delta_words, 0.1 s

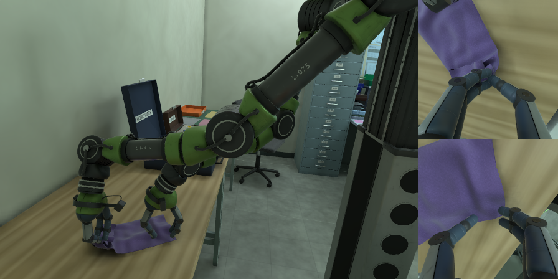R -114 506 650, 3 100 1, 96 -4 28, 35, tips 0 -27 145, 12 26 147, -12 26 147. L -273 480 589, 3 98 17, -16 18 -97, 0, tips 0 8 144, 12 -2 146, -12 0 145. Base. Camera 1356, 1 31 95, 100 -5 0

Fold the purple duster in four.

R left 1 down 7 near 1 tipaway 0 close 1t500499500i500501500m500500500 L right 0t500473483i500524485m500519488 B500500500
